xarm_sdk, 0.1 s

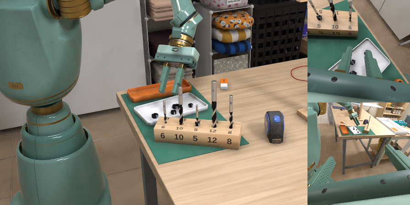R 436 -97 293, -20 94 -27, 88 30 38, 110. L 279 600 82, 67 -10 -73, -16 -99 -1, 28. Camera 1251 901 548, -84 -30 -44, -30 95 -7
right.set_servo_cartesian([436.1, -97.1, 293.5, 125.3, -62.5, 160.1])
right.set_gripper_position(850)
left.set_servo_cartesian([279.4, 600.3, 82.0, -179.0, -42.8, -9.8])
left.set_gripper_position(216)

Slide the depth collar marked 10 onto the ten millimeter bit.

right.set_servo_cartesian([436.1, -97.3, 293.5, 125.2, -62.5, 160.1])
left.set_servo_cartesian([278.3, 572.6, 63.6, -179.7, -41.5, -10.7])
